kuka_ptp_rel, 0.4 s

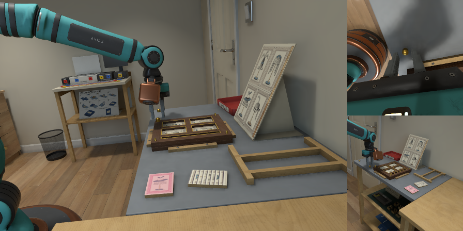R joints -30 4 109 0 67 112, 587 308 32, 0 0 -100, 99 15 0, 30. Camera 801 -584 293, -16 95 -28, 99 13 -11

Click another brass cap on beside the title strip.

PTP_REL {A1 0.01, A2 0.35, A3 0.94, A4 0.00, A5 -1.29, A6 -0.01}
